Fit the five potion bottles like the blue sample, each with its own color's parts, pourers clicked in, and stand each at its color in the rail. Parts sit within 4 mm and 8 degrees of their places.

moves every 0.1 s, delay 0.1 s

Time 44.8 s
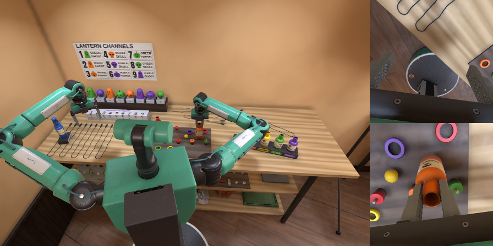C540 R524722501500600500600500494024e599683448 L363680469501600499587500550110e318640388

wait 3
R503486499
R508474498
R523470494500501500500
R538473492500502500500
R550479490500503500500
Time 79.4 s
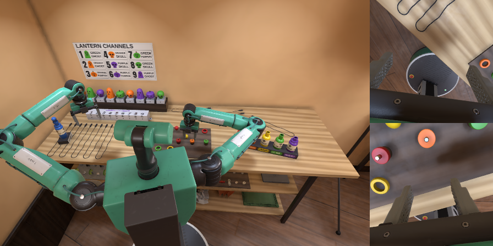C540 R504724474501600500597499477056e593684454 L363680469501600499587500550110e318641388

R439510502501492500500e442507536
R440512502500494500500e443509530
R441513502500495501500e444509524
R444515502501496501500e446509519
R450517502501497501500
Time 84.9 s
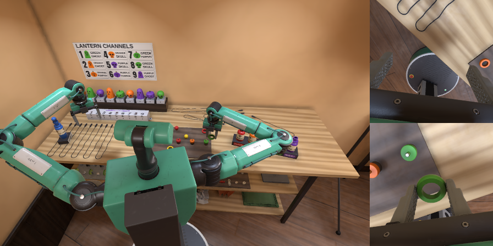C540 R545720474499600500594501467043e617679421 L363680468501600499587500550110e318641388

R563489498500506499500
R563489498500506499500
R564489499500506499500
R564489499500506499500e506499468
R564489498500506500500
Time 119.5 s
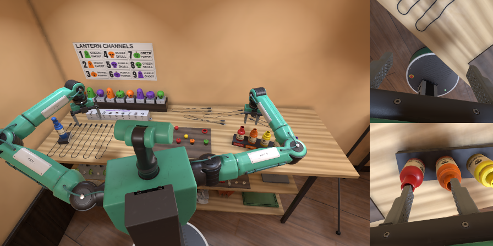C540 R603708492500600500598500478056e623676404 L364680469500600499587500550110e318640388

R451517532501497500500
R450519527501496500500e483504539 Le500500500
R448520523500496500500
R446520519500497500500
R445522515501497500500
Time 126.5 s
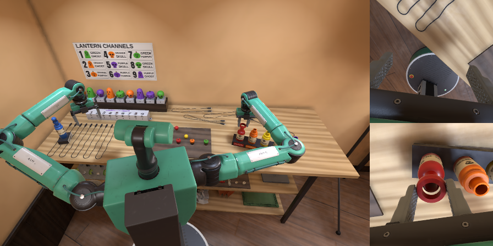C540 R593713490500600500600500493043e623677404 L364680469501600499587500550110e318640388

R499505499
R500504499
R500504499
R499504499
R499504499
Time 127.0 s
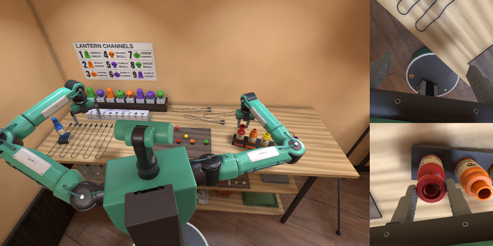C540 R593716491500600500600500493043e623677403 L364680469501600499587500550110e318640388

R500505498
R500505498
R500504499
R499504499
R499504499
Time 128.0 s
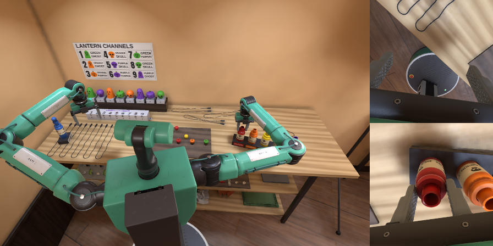C540 R593722491500600500600500493043e624677403 L364680469501600499587500550110e318640388

hold
R500500499500500500513
hold
hold
hold
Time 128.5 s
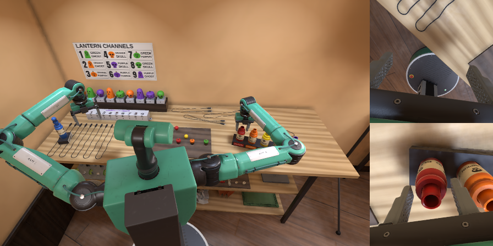C540 R593723491500600500600500493056e624677403 L364680469501600499587500550110e318640388

R499491498
R499478498
R498467499
R495463499
R482468500
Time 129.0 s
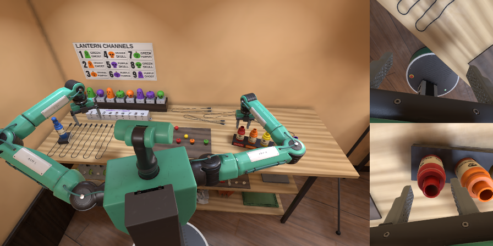C540 R593715490500600500600500493056e623677404 L364680469500600499587500550110e318640388

R465478499
R450488499500499500500
R440496499500498500500e489500531 Le500500501
R436501499500497500490
R436503499500497500500
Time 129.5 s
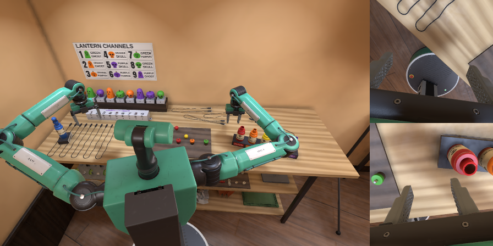C540 R573705491500600500600500494056e620677415 L364680469500600499587500550110e318640388

R436507499500497500500
R437508499500497500500
R437509499500497501500
R437510499500497501500e470503542
R437510498500497500500e465502543
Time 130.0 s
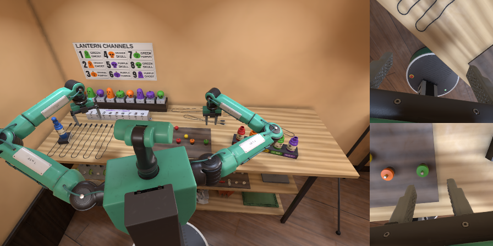C540 R538709492500600500600500499046e609679436 L363680469500600499587500550110e318640388

R437510499500497500500e462503542
R437510499500497501500
R438511499500497501500
R438511499501497501500
R437511499501497501500
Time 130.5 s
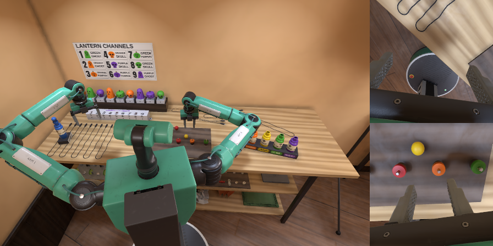C540 R500716492501600500600499506046e583682463 L363680469501600499587500550110e318640388

R438511499500497500500
R438512499500497500500
R438513499500497501500e444503522
R439515499501497501500
R441516500501498501500
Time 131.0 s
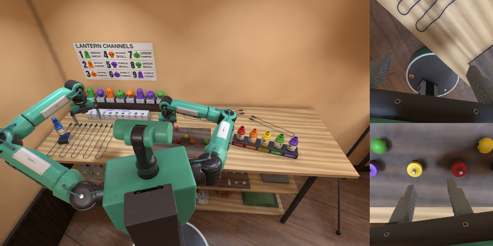C540 R469722492501600499599499510046e559684474 L363680469501600499587500550110e318640388

R444517499500498501500
R454518499
R469519500
R484514501
R495506500
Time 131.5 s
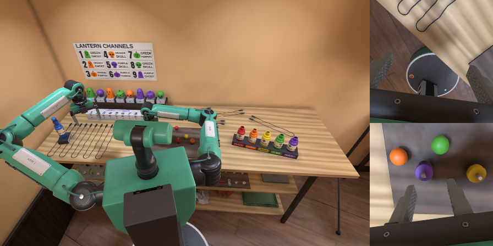C540 R442732493501600499599500513046e534688479 L363680468501600499587500550110e318640388

hold
hold
hold
hold
R502499499
R503499500
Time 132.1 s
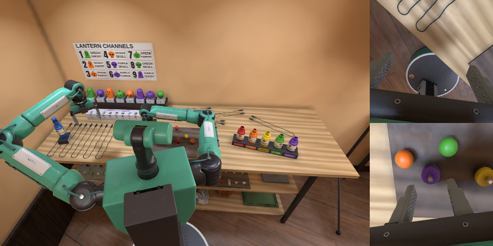C540 R440734493500600500599500513046e532689479 L363680468501600499587500550110e318640388

R503499500
hold
hold
R500504501500494500500
R499510503500489500500
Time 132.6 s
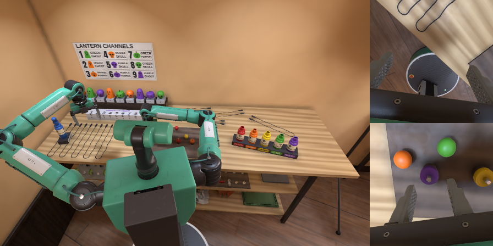C540 R441734493500600500599500513046e533689479 L363680468501600499587500550110e318640388

R499519503500492500500
R500524501
R501521499
R501515499
R501507499
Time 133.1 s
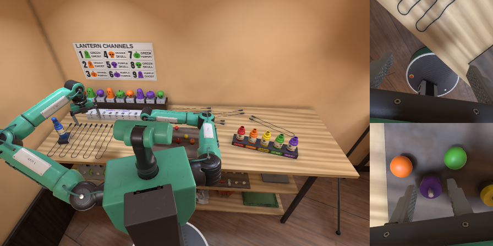C540 R440744494500600500597500524046e532694479 L363680469501600499587500550110e318640388

hold
hold
R501499500501500500460
R501499500501500500460
R501499499500500500467
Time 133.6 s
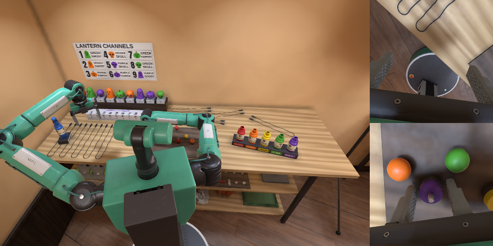C540 R440746494500600500597500524033e532695479 L363680468501600499587500550110e318640388

hold
hold
hold
R501485499
R503470499
R511464498
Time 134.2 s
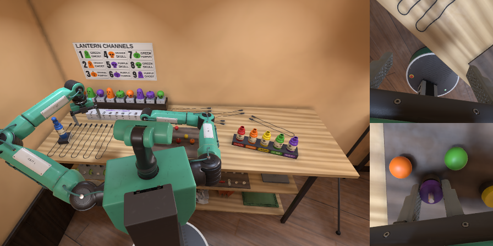C540 R440740494500600500597500524030e532692479 L363680469501600499587500550110e318640388

R522466497500501500500
R538469495500502500500
R554475493500504500500
R562480492499506500500
R564484492499507500500
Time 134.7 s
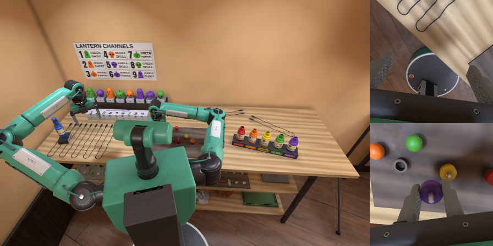C540 R459726492500600501598500519030e547686478 L363680469501600499587500550110e318640388

R564487492500509500500
R564490491499510499500
R565491491499510499500
R566492491499510499500
R566493491500511500500
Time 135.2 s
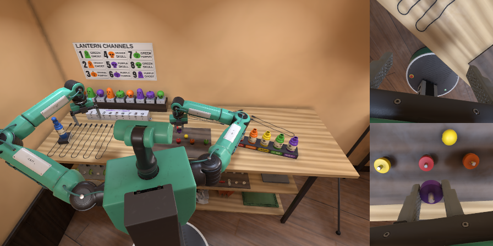C540 R494720487500600501600500502030e579684465 L363680468501600499587500550110e318640388

R565493492500511500500
R565493492499510499500
R564493492499510499500
R564493491500510500500e540491448
R564493491500511500500
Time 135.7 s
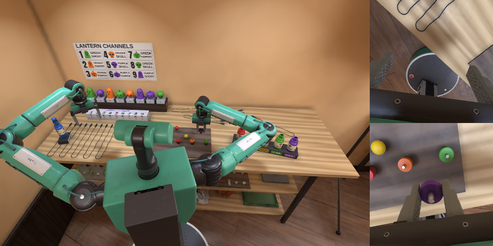C540 R529716483500600500599500483030e606682440 L363680469501600499587500550110e318640388

R564492491500511499500
R564492492500510499500
R564493492500510500500
R564493492500510500500
R564492492500510499500
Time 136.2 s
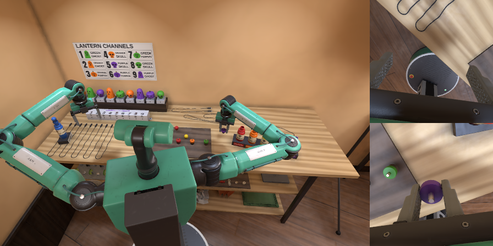C540 R564713478499600500593501464030e622677410 L364680469501600499587500550110e318640388

R563492492500510499500
R563493491500511499500
R563493491500511499500e504498470
R563492492500510499500e502500476
R563492492500510500500e501499480
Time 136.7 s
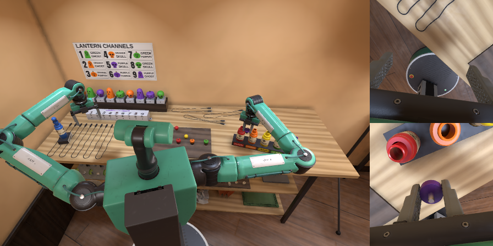C540 R599709473500600500584500446030e626674388 L364680468501600499587500550110e318640388

R564493492500510499500e501500482
R564493492500510499500
R563494492500510499500
R563495492500510499500
R563495492500509499500
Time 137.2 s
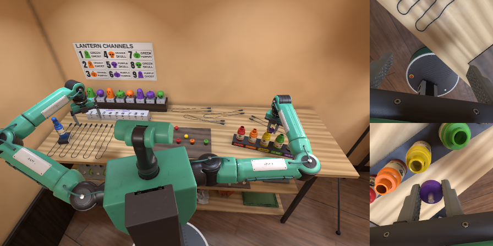C540 R634706468499600500573501431030e626674379 L364680469501600499587500550110e318640388

R563497492500507499500e500502508
R559500493501505499500e500503511
R552504494e500502513
R537510496500501498500
R521513498
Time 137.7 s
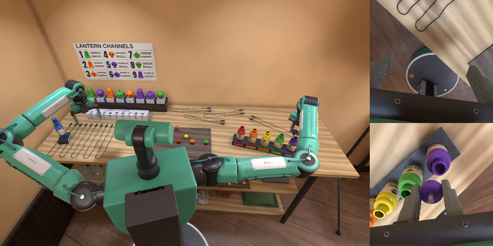C540 R666707464499600501566501424030e626674382 L364680469500600499587500550110e318640388

R508508499
R501502499
R499499499500500500500
hold
R499499500
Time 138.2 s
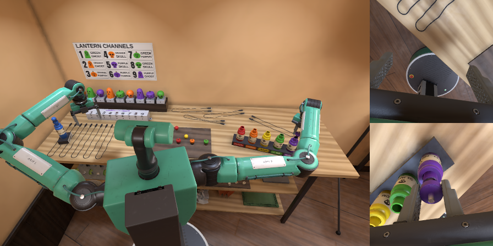C540 R669711464500600500565500424030e626674383 L364680468501600499587500550110e318640388

R498500500
R497502499
R498507499
R499510499
R499510499
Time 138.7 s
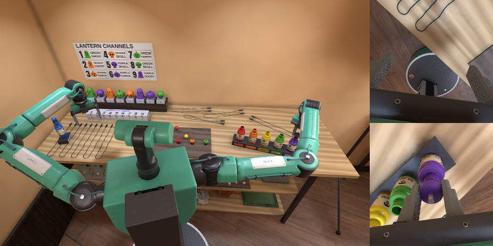C540 R669713464500600500565500424030e626674383 L364680469501600499587500550110e318640388

R499508499
R499506498
R499505498
R499505499
R500507500
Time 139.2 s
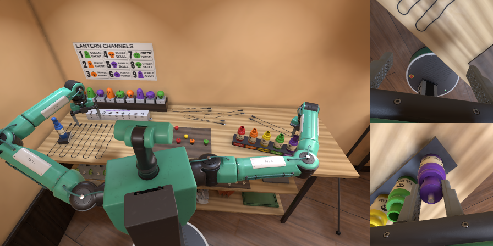C540 R669717464500600500565500424030e626673382 L363680468501600499587500550110e318640388

hold
hold
R500503499
R500500499
R500497499
R500494499
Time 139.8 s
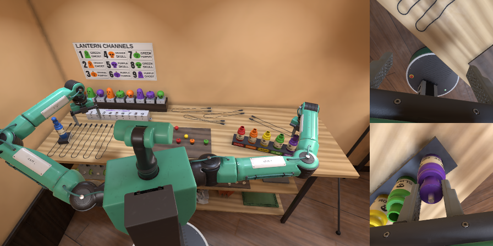C540 R669717464500600500565500424030e626673382 L364680469501600499587500550110e319640388

hold
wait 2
R499498499
hold
hold
R498497499
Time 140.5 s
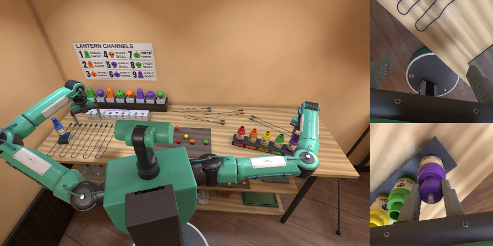C540 R669716464500600500565500424030e626673382 L364680469500600499587500550110e318640388

R497497498
hold
hold
hold
R499502499
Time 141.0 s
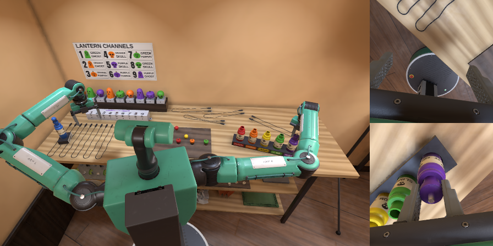C540 R668715464500600500565500424030e626673381 L364680469500600499587500550110e318640388

R499504499
R499503499
R499500499500500500514
hold
hold
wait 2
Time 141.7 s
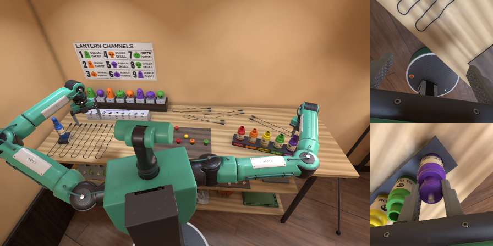C540 R668717464500600500565500424030e626673381 L364680469501600499587500550110e318640388

hold
hold
hold
R499496498
R499484498
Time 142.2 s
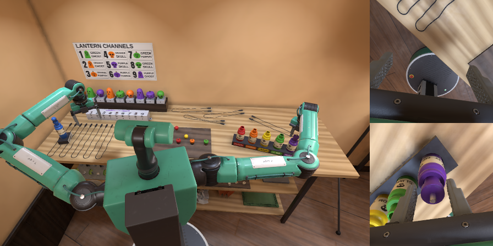C540 R668717464500600500565500424044e626673381 L364680469500600499587500550110e318640388

R499471499
R497464500e499503508
R491465500e500505510
R476473503500499500500e500502504
R459484505500497500500e500495495
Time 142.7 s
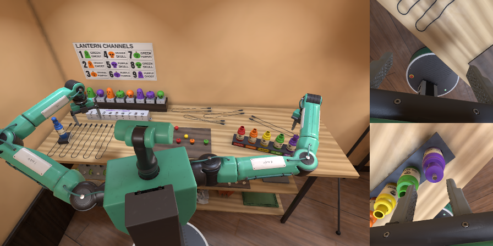C540 R663701465500600500566500425044e626674384 L364680469500600499587500550110e318640388

R446495506500493500500e500492489
R439502507500490500500e500496491
R436507508500489501500
R436510509500489501500
R436512509500488501500
